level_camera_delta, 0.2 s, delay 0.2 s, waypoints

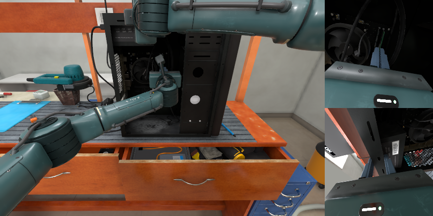R -71 -17 508, -29 0 96, 0 100 0, 30. L 4 162 627, -6 -9 99, 100 -1 6, 3. Base. Head 0 29. Camera 1360, 0 48 88, 100 0 0

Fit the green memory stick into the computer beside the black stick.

R499503497500500500470 L497497510493500500497 B500500500 E500499
